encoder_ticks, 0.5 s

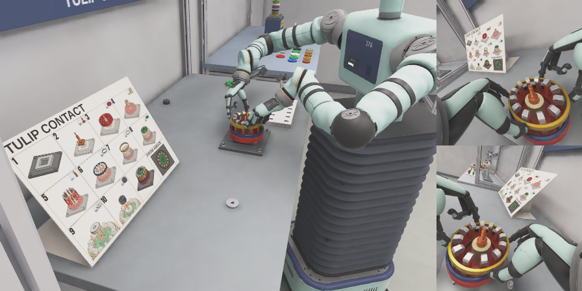R joints 53 55 -53 113 74 -59 71, 476 -77 85, -15 40 -90, 94 35 0, 41, tips 15 3 105, 14 77 106, 5 37 62. L joints 65 38 -70 124 62 -114 160, 441 18 87, 16 -38 -91, -93 -36 -1, 40, tips 14 -3 104, 13 -75 106, 5 -36 63. Torso joints 264. Base. Camera 749 912 563, -17 -84 -51, -98 20 1
2657,2674,1443,3339,2889,1376,2860,41,15,3,105,14,77,106,5,37,62,2793,2479,1252,3463,2749,756,3863,40,14,-3,104,13,-75,106,5,-36,63,264,0,0,2048

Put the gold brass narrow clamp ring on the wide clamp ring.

2687,2706,1455,3353,2946,1359,2859,50,12,-4,105,13,82,105,5,37,62,2793,2476,1252,3461,2749,758,3863,24,17,-12,105,14,-68,106,5,-37,62,264,0,0,2048
